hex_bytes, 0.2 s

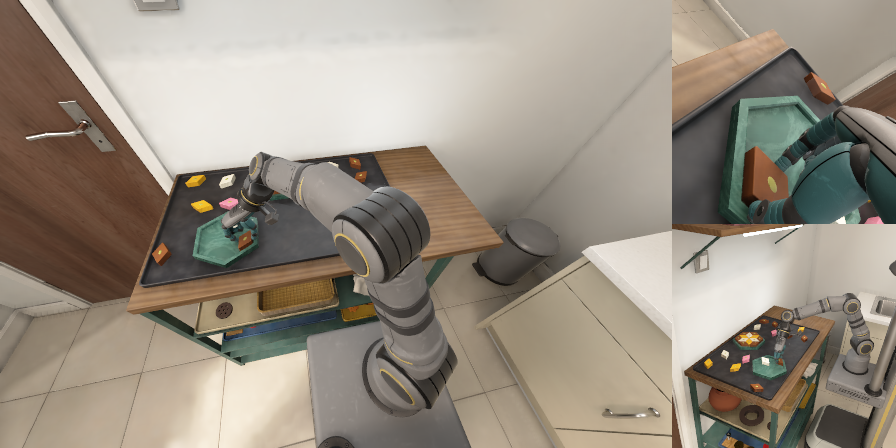R -240 490 356, 0 100 0, -98 0 -21, 19, tips 13 16 105, 13 58 105, 5 37 56. Base. Camera 527, 0 77 64, 100 0 0

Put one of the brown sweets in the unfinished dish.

7F97FB809800800800BE47FF7D68037FD82D800800800815800800800
